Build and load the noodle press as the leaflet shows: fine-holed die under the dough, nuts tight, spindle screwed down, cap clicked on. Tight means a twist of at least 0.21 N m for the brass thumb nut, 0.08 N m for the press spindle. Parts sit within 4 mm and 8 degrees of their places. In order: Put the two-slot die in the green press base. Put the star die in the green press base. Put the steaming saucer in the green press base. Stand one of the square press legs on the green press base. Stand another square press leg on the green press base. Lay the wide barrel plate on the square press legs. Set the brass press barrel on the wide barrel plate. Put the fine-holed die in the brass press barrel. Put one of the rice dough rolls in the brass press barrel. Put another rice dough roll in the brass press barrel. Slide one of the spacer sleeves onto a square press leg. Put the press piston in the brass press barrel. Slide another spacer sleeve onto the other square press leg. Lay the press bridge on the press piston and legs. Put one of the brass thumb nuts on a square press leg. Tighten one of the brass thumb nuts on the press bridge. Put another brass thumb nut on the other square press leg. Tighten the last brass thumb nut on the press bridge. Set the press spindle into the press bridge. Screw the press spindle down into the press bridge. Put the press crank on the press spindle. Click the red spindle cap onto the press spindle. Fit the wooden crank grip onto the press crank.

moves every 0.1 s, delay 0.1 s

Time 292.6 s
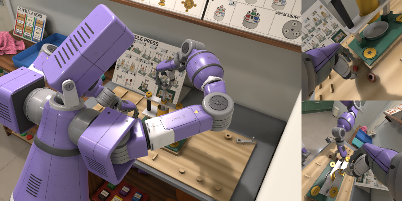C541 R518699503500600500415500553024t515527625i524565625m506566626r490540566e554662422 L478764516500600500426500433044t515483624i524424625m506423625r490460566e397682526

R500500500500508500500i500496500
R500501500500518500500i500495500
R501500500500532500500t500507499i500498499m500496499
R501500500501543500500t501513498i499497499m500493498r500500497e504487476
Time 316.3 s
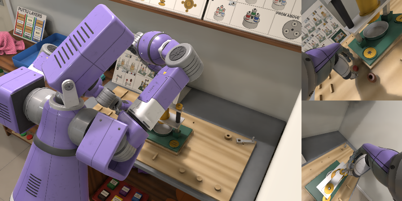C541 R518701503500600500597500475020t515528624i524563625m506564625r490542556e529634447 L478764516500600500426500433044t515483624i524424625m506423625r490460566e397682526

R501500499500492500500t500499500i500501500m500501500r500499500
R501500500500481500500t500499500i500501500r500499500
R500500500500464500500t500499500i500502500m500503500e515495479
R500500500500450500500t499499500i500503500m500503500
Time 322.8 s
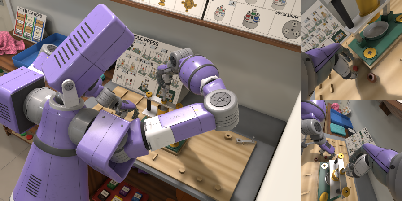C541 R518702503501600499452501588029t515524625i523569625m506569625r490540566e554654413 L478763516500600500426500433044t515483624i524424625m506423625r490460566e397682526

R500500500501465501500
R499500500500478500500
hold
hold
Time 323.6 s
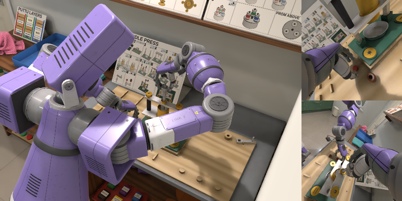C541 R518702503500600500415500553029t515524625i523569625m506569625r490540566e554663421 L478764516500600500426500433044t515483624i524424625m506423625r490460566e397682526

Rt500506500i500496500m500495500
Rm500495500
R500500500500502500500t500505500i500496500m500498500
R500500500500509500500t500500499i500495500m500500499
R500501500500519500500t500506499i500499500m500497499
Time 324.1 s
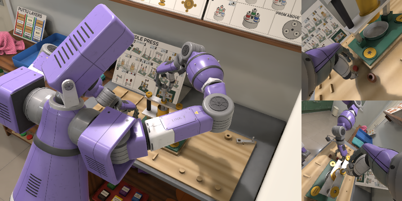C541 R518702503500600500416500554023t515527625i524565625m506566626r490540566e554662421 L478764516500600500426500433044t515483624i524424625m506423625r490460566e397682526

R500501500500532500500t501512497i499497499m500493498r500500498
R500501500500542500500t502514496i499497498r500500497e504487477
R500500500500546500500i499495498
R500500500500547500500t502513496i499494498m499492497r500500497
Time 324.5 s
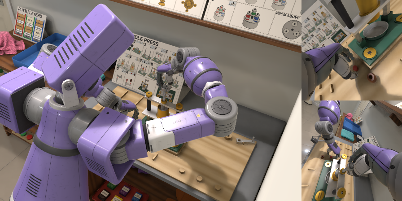C541 R518702503501600500445501584021t515529624i524565625m507566626r490540564e555659414 L478764516500600500426500433044t515483624i524424625m506423625r490460566e397682526

R500500501501540500500t503514496i499493498m499491496r500500497
R500500501501530500500e497488503
R500499501500523500500t506515496r500501497
R500499501500521500500i498493498m500492497
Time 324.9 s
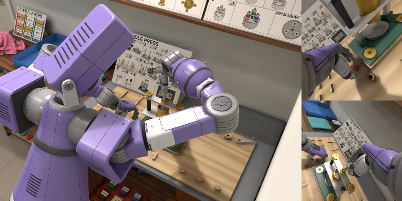C541 R518702503500600500498500600020t512530624i524564625m506565625r490540561e555654412 L478764516500600500426500433044t515483624i524424625m506423625r490460566e397682526

R500500500500521500500
R500500500500521500500t508515496r500501497
R500500500500521500500
R499500501500521500500
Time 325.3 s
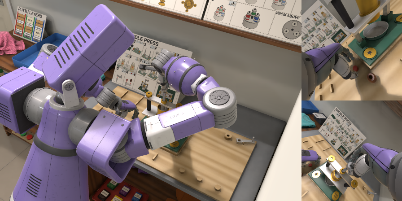C541 R518702503500600500528500596020t511530624i524565625m507564625r490541558e553651416 L478763516500600500426500433044t515483624i524424625m506423625r490460566e397682526

R499500501500521500500t510516496m499494498r500501499e493490515
R499500501500521500500
R498500501500520500500
R498500501500521500500t512516495i498491497m500497499
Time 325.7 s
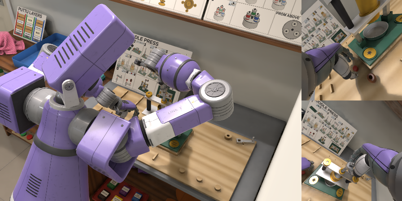C541 R519702503500600500554500584018t511530624i524565625m506562624r490543556e551648421 L478763516500600500426500433044t515483624i524424625m506423625r490460566e397682526

R498500501500520500500
R498500501499520500500
R498500502499521500500e489493520
R497500502500521500500
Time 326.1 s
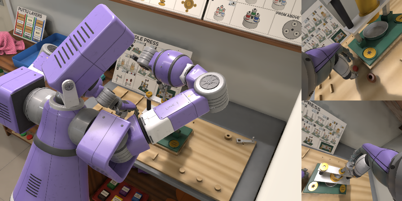C541 R519702503501600500576499565017t511531623i523566625m506561624r490543556e548647428 L478764515500600500426500433044t515483624i524424625m506423625r490460566e397682526

R497500503500521500500
R497500503500521501500t512513496i499490497m500498499
R497500503500521501500e488496518
R497500503500520500500e487493517
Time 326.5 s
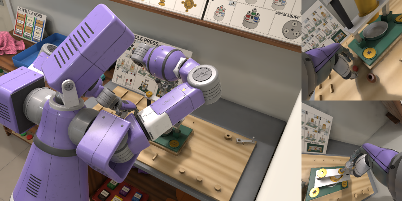C541 R519702502501600500592499539014t510533623i523566625m506559623r490543556e543645435 L478763515500600500426500433044t515483624i524424625m506423625r490460566e397682526

R497500503500520500500e483486515 Le500501500
R497500504500520501500e481482514
R498499504500520501500t513510497i498489497e481483513
R498499504500521501500e480484513
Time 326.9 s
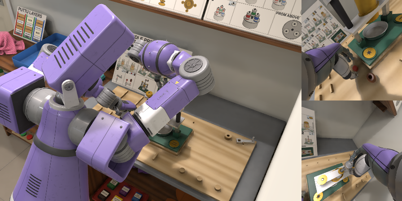C541 R519702502501600500599499511012t510535622i523565625m506558622r490543556e538640441 L478764515500600500426500433044t515483624i524424625m506423625r490460566e397682526

R499499504500521500500e481487513
R498500505500521500500e483492513
R498499505500515501500e488495509
R499500505500507501500t506510498i500494499m500499500
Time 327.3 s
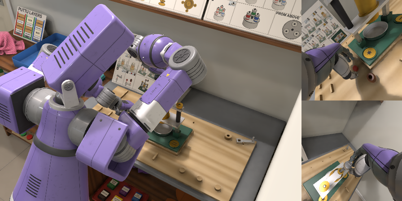C541 R519702502501600500598499481010t510536622i522563624m506558622r490543556e531635446 L478763515500600500426500433044t515483624i524424625m506423625r490460566e397682526

hold
Rt507510498i500493499m500498500
R500500501500500500500t508510497i500492498m500498500
Rt508510497i499491498m500498500
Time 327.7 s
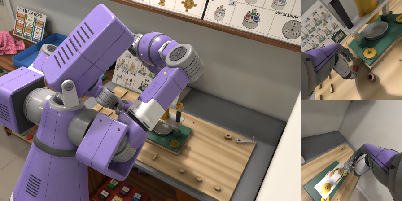C541 R518702502501600500597499475008t508538622i523564625m506557622r490543556e529634447 L478763515500600500426500433044t515483624i524424625m506423625r490460566e397682526

Rt508511497m500498500
R500501503i499491498
hold
Rt507509497i499492497m500501500r500500501
Rt507499500i500500499m501509502r500499504
Rt506486502i500509500m501518503r500499505
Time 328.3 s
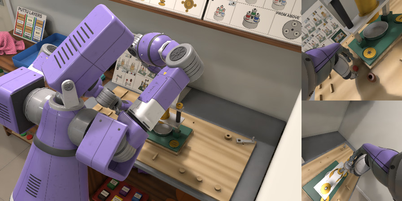C541 R518702502502600500597498475006t509537622i524563626m506554622r490543556e529634446 L478763515500600500426500433044t515483624i524424625m506423625r490460566e397682526

Rt506481502i500513500m500519502r500497507
Rt507481502i500512501m500513501r500498507
Rt505487500i500506500
Rt501496500
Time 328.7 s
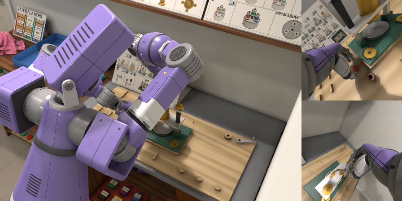C541 R518702502501600500597499475040t514520624i524575625m506574625r490540564e529634447 L478764516500600500426500433044t515483624i524424625m506423625r490460566e397682526

Rt500501500m500501500
Rt499503500
R500500500
hold
hold
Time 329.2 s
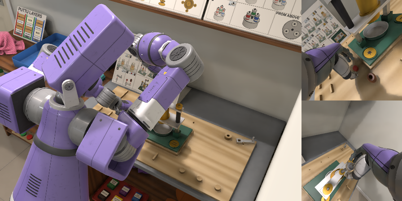C541 R518702502501600500597499475044t515517624i524576625m506576625r490540566e529634447 L478764516500600500426500433044t515483624i524424625m506423625r490460566e397682526

R500499502t500505500i500495500m500495500
R499499504500499501500
R499499505500492501500t500505500i500495500m500495500
R499499503500482501500t500504500i500496500m500496500
R499499501501469501500i500498500m500498500
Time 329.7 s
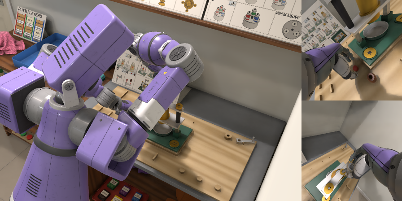C541 R518702504500600500598500480035t515521624i524572625m506572625r490540566e529635446 L478764516500600500426500433044t515483624i524424625m506423625r490460566e397682526

R500499500501458500500t500508498i500496499m500496498r500501498e521497472
R500500500501454500500t500501500i500499500m500499500r501500500
R500500500500455500500
R500500500500461500500t499498501m500501501r500500501e522506469
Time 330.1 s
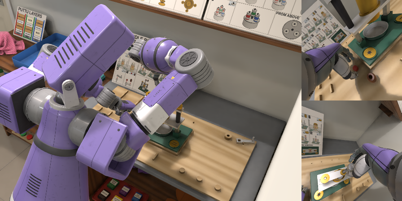C541 R518702504500600500594500533026t516527624i524568625m506568624r490541565e537634436 L478764516500600500426500433044t515483624i524424625m506423625r490460566e397682526

R500500500501468500500
R500500500501482500500
hold
hold
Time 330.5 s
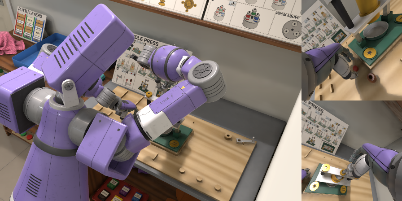C541 R518702504500600500571500571029t515524625i524569625m506569625r490540566e544637426 L478764516500600500426500433044t515483624i524424625m506423625r490460566e397682526

R500500500500500501500
hold
Rt500507500i500495500m500495500
hold
